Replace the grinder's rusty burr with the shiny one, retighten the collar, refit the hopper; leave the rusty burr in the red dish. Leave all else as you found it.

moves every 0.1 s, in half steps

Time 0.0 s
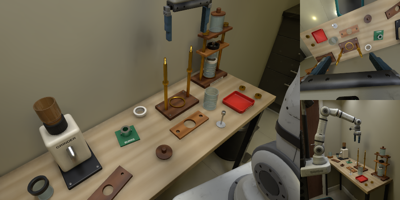C540 R526563397500600499407500463110e552481311

R500500500500500500468
R488500495
R468502484501504502500
R442504473501506502500
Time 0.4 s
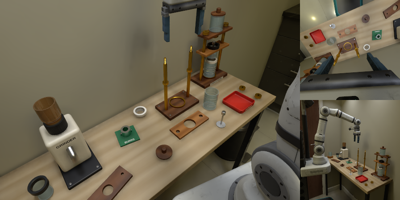C540 R521563394500600500406500465091e551481310

R419506462500508500500
R405508455500510500500
R399508453500512500500
R399508453500512500500
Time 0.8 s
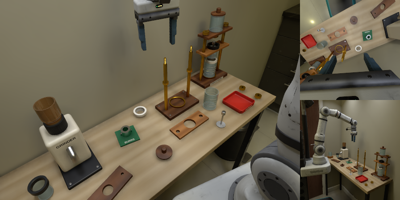C540 R501565385501600500404501472078e548481309

R400510455499514503500
R400510455499514503500
R401510452498514501500
R401510452498514501500
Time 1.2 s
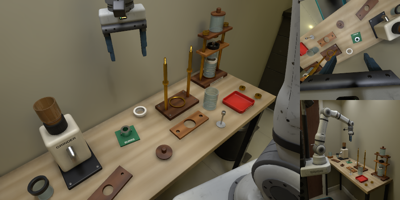C540 R482567376501600500402501481078e542482310

R399510453499514503500
R400510455501514502500
R402512454500514500500
R401514452498512501500
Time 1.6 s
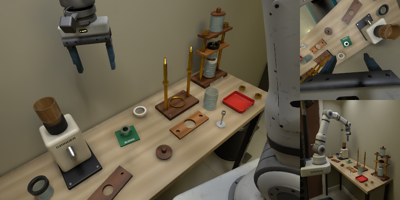C540 R458569365501600500400501493078e531484312

R402514454499512503500
R402514454499514503500
R402514454500514500500
R406516457500512500500
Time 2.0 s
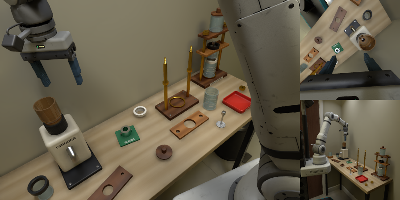C540 R437572355501600500400501503078e518490313

R416518461499510503500
R437518471499508503500
R459518480500506500500
R480514490500504500500
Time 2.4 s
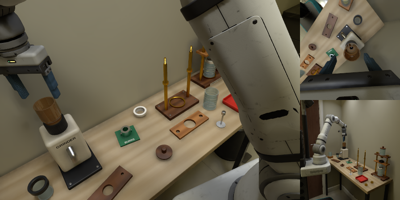C540 R425576349501600500400501508078e508495314

hold
R500500500
hold
R500500500500500500496
R500510504
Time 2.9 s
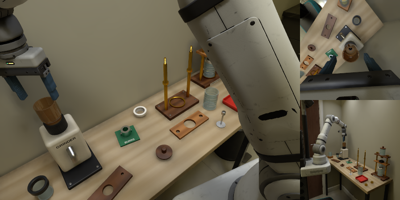C540 R424577349500600500400500509078e507495314

R497524508
R497542508
R498556505500500500496
R500554500
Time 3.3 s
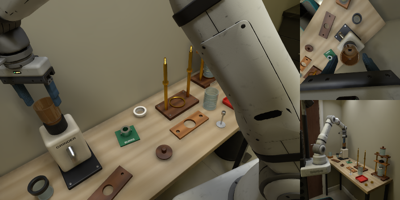C540 R424584350501600500400501509070e504497315

R500540500
R500522500
hold
hold
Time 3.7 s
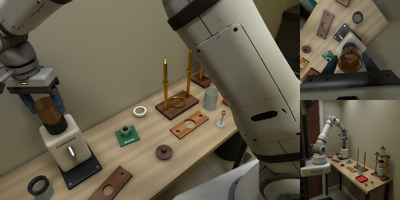C540 R424591350501600500400501509070e503499316

R500498500501500502496
hold
R502500499500500500496
R500500500500500500496
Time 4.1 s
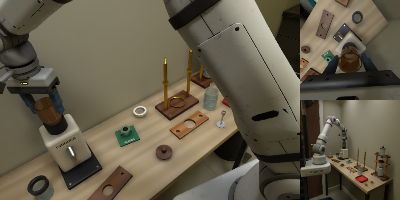C540 R424591350500600500400500509065e503498316

R500500500500500500496
R500498500500500500496
R499500498500500500496
R499500498500500500496
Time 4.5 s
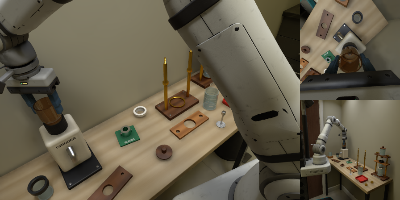C540 R424591350500600500400500509057e503498316

hold
R500500500500500500496
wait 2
R500478500500502500500
R503458501500506500500
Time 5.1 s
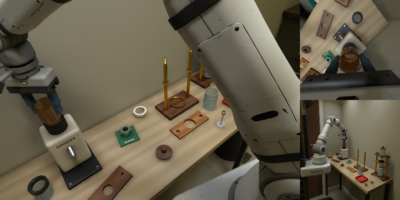C540 R423590350500600500400500509057e503498316

R517454507500510500500
R537464516500514500500
R563482529500518500500
R588498539500522500500
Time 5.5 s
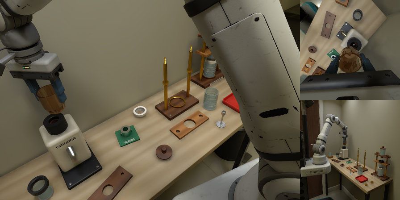C540 R429582353500600500402500518057e511494315

R601510542500522500500
R601520544499522498500
R601528544499522498500
R600534545500522500500
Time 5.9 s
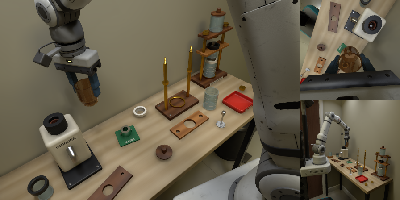C540 R453586363500600500407500536057e523488316

R596540542502522499500
R593546541501522497500
R588556539499522498500
R585564537500524500500
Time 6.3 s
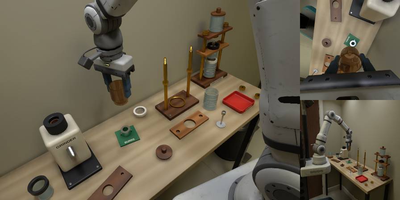C540 R473597372500600499414500551057e530487319

R577574534502522499500
R568584529502522499500
R554594525500522500500
R540600518500522500500
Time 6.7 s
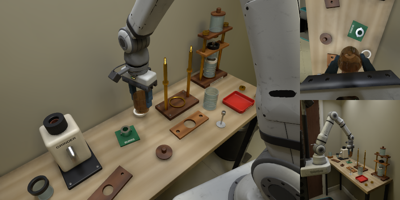C540 R488615379500600500424500565057e529490328

R523604511500520500500
R512600505502516499500
R505582502502512499500
R502558499500508500500
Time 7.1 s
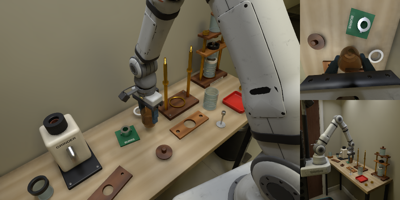C540 R492634380500600500432500573057e522499340

R500536500
R498520501
R500508500
hold
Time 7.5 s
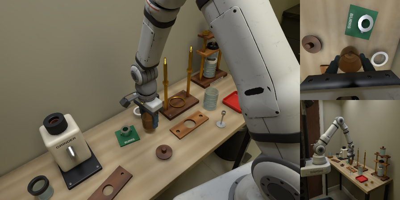C540 R492641380500600500434500575057e520502343

hold
R500506500500500500516
hold
hold
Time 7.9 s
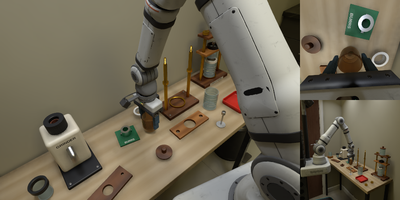C540 R492641380500600500434501575065e519502343

hold
hold
hold
R500476500500504500500
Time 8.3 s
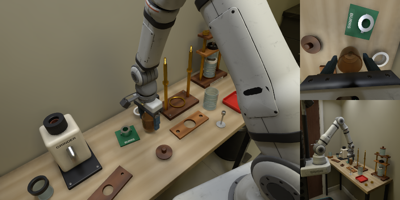C540 R492641380500600500434500575073e519502343

R499448498500508500500
R497418493500510500500
R491402486500514500500
R476400469500520500500
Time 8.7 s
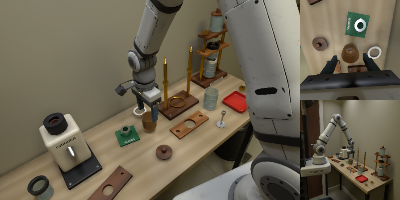C540 R491626379500600500440500580073e526494334

R459410453500522500500
R443426441500524500500
R432438438498524501500
R422448440498524501500
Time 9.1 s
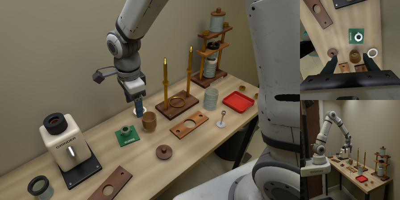C540 R481610369500600500453500588073e529487320

R413454444498524501500
R407462450498524501500
R402466454500524500500
R397470461500524500500
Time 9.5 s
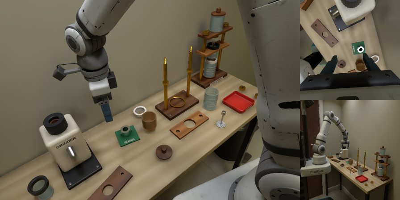C540 R460600356500600500472500596073e523488314

R394474469498524501500
R393482476498524501500
R393486481498524501500
R401494488501524502500
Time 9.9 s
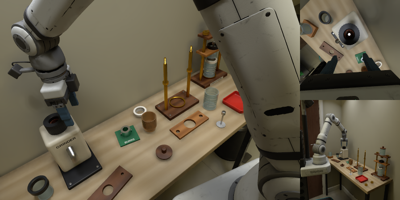C540 R436595351501600500490500600073e510494315

R418504496501522502500
R447526501499520503500
R474546502498518501500
R494548501500512500500
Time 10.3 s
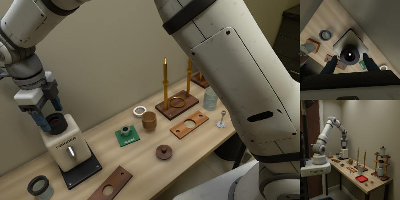C540 R424600350500600500506500600073e500501317

R500538500501508502500
R502522499
R500506500500502500500
hold
